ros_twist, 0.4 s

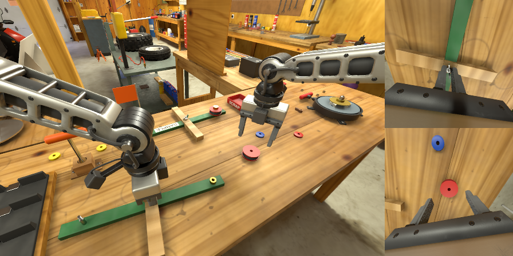R 517 -178 82, 0 0 -100, -52 -86 0, 78. L 336 109 35, 0 0 -100, 94 35 0, 13. Base. Camera 127 3 411, 79 3 -61, 3 -100 0

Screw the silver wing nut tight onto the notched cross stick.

right_twist: {linear: {x: 0.000, y: 0.000, z: 0.000}, angular: {x: 0.00, y: 0.00, z: 0.00}}
right_gripper: {position: 0.078}
left_twist: {linear: {x: 0.000, y: 0.000, z: -0.003}, angular: {x: -0.01, y: 0.01, z: -2.21}}
left_gripper: {position: 0.000}
cmd_vel: {linear: {x: 0.000, y: 0.000}, angular: {z: 0.000}}
